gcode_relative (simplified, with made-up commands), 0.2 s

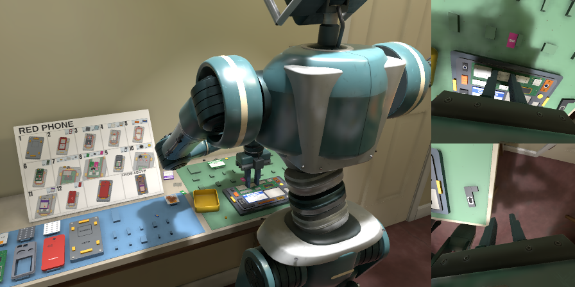R 269 -308 81, 0 0 -100, 40 -92 0, 27. L 345 -24 27, -1 -1 -100, 2 -100 1, 24. Base. Camera -518 461 656, 84 -34 -44, -37 -93 0

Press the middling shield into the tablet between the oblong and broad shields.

T2 G91 G1 X-0.1 Y0.0 Z0.0 A-0.1 B-0.3 C0.0 S0.3
